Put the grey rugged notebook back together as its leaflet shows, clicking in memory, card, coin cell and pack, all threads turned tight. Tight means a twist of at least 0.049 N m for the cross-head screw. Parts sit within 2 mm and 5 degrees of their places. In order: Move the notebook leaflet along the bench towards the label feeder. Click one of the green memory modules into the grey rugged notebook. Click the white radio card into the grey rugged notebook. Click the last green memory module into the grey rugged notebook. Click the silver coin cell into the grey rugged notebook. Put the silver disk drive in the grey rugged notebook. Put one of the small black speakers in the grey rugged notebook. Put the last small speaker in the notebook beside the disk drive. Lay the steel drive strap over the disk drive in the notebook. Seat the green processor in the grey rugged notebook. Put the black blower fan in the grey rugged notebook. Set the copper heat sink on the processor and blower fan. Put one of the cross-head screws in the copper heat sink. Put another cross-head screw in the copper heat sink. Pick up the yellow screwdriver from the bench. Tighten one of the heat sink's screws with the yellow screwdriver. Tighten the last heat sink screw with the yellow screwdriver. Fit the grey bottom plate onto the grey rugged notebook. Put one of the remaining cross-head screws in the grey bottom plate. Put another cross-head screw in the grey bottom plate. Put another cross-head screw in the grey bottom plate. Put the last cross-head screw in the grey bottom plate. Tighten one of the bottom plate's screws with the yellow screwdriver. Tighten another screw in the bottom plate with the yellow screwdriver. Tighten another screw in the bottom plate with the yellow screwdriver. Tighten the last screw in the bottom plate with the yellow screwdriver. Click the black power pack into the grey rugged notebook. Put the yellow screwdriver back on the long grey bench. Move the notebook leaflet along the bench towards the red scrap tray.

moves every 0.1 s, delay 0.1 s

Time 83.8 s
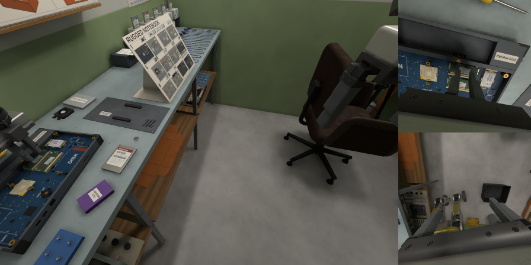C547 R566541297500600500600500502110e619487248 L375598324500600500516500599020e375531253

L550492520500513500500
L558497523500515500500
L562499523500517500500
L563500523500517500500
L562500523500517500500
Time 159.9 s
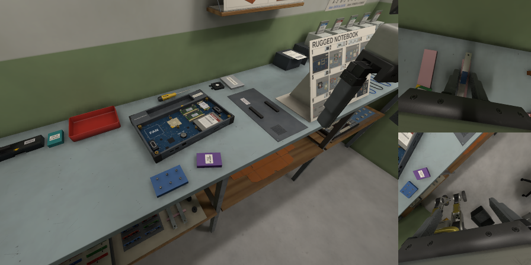C547 R566540297500600500600500502110e619486248 L304604268457588480459500591028e371526230

hold
hold
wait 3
L500502500
L500504500
L500506499
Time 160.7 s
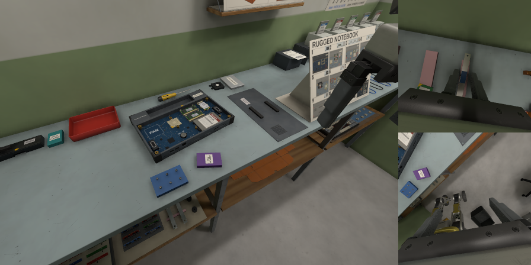C547 R566540297500600500600500502110e619486248 L304603268457588480459500591028e371526229

L500508499
L500508500
L500507500
L500505500
L500503500
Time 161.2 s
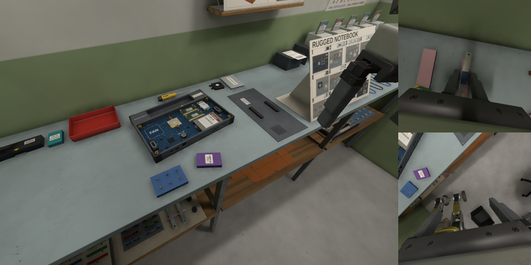C547 R566540297500600500600500502110e619486248 L304606268457588480459500591028e371527231

hold
hold
L500500500500500500472
hold
hold
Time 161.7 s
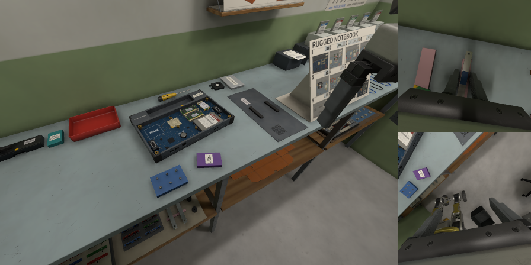C547 R566540297500600500600500502110e619486248 L304607268457588480459500591027e371527231

hold
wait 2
L501500498499500500510
L501500498499500500505
hold
hold
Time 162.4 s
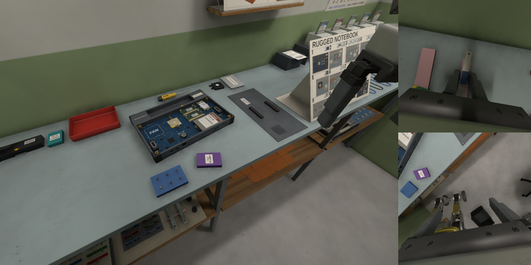C547 R566540297500600500600500502110e619486248 L304607268457588480459500591027e371527231

L500499500
L500498500
hold
L500499500
L500500500501500500473
hold
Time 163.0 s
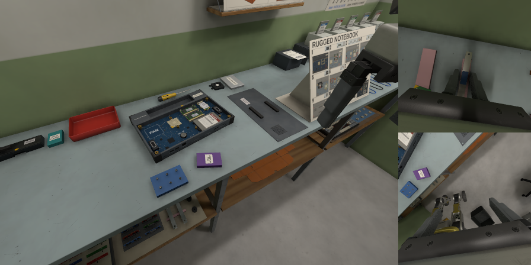C547 R566540297500600500600500502110e619486248 L304607268457588480459501591025e371527231

hold
hold
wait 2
L500494500
L500487500
L502477501
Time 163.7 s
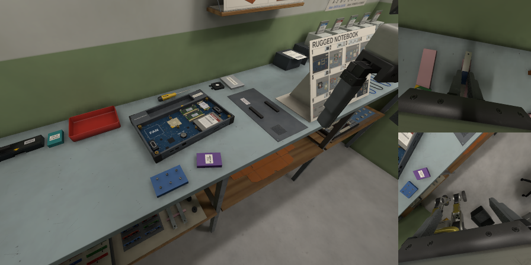C547 R566540297500600500600500502110e619486248 L304605268457588481459500591015e371526230

L505470503500502500500
L516471509499507500500
L529477515499512500500
L543487523500518500500
L554495529500523499500e503493482
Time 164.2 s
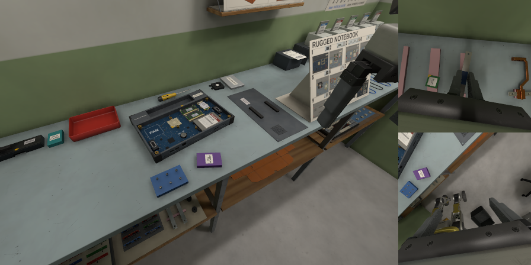C547 R566540297500600500600500502110e619486248 L313592273454588486471500596015e372521223

L560500532500525499500
L561501533500525500500
L562501533500526500500
L563501533500526499500
L563501533500526499500
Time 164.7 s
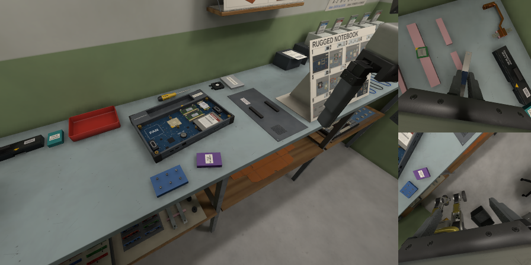C547 R566540297500600500600500502110e619486248 L346591290453588508518500598015e373518218

L563501533500526499500
L563500533500526500500
L563501532500526500500
L563501532500526499500
L564500532500526499500
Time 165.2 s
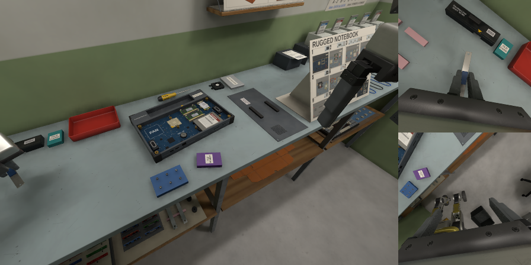C547 R566540297500600500600500502110e619486248 L380591308462588529562501578015e371523227

L564500532500526500500
L564500532500526500500e506520541
L564500532500526500500e509517543
L565500532501526499500
L565500530501526499500
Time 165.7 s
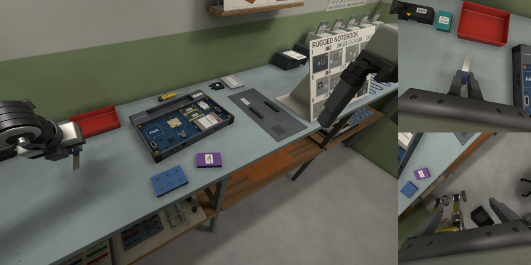C547 R566540297500600500600500502110e619486248 L415591325480588543592501540015e374534248

L564499530500526500500
L564499530500526500500
L565500530500526499500e529508544
L565500529501525499500
L564500529501525500500
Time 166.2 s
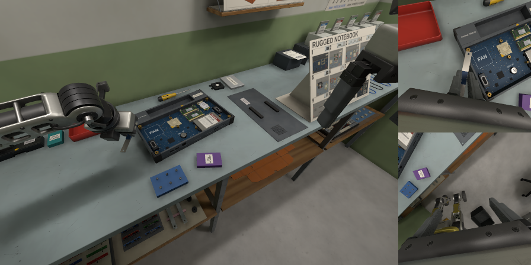C547 R566540297500600500600500502110e619486248 L446591340501588547600500497015e387542272

L565500528500526500500
L565500529500526499500
L564500528500526499500
L563500528501526499500
L563500528501526500500
